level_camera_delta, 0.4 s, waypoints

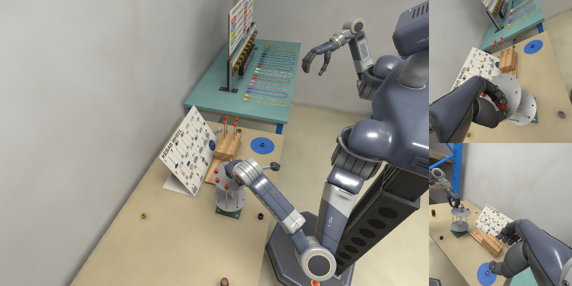R 437 520 970, -23 91 -35, -97 -26 -3, 50, tips 15 14 124, 21 80 125, 4 79 126, -12 80 122, -28 82 109. L 71 740 529, 0 100 1, 20 1 -98, 7, tips 15 -35 124, 24 -55 125, 6 -58 125, -10 -43 55, -22 -42 51. Base. Camera 1753, -3 71 71, 100 4 0

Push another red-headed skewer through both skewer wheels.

R500500500500500500499t500500500i500499501m500500500r500500500 L500510500500500500493t500487496i498506498m500508496r500500500l500500500 B500500500
